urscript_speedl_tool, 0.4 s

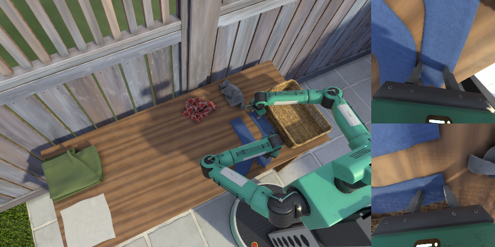R 471 1511 794, 11 99 5, -43 0 90, 50. L 487 1510 507, 0 100 -1, 91 0 -41, 48. Base. Camera 2326, 1 90 43, 100 -1 0

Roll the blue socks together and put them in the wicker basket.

speedl(in_tool([0.002, -0.013, -0.002, 0.01, 0.00, 0.00]), a=5) # right
rq_move(184) # right
speedl(in_tool([0.001, -0.001, 0.011, 0.00, 0.00, 0.00]), a=5) # left
rq_move(166) # left
set_base([0.000, 0.000, 0.000])
